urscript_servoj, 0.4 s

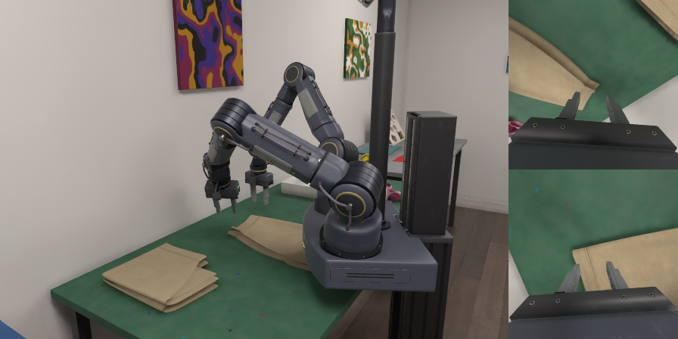R joints 36 27 0 113 -38 33 -63, 344 -426 900, -2 -5 -100, -85 53 0, 49. L joints -20 68 27 79 -31 38 -38, 446 -207 940, -4 -43 -90, 100 -9 0, 49. Torso joints 587. Base. Camera 210 1107 1416, 10 -97 -24, -100 -10 -2
servoj([0.6205, 0.4755, 0.0020, 1.9779, -0.6560, 0.5680, -1.0926]) # right
rq_move(142) # right
servoj([-0.3553, 1.1828, 0.4689, 1.3842, -0.5465, 0.6717, -0.6695]) # left
rq_move(142) # left
set_torso([0.587])
set_base([0.000, 0.000, 0.0000])

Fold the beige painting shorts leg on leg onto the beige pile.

servoj([0.5649, 0.5707, -0.0400, 1.9456, -0.7399, 0.5335, -1.0504]) # right
servoj([-0.4142, 1.4278, 0.5476, 1.1425, -0.5672, 0.7569, -0.8881]) # left
